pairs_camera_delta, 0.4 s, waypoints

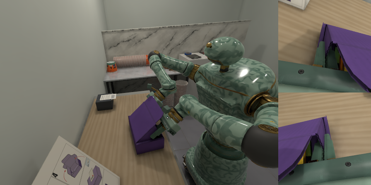R 18 110 783, -73 67 15, -24 -45 86, 2. L 63 196 615, -71 68 16, -25 -46 85, 2. Base. Camera 567, -6 -88 -47

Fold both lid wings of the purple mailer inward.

R: position x=-1 y=+1 z=+5 rotation rx=-0.1 ry=+1.2 rz=-1.3 grip=-2 | L: position x=+37 y=-31 z=-7 rotation rx=-0.1 ry=+0.7 rz=-1.6 grip=+20 | base forward=+0 left=+0 turn_left=-0.1
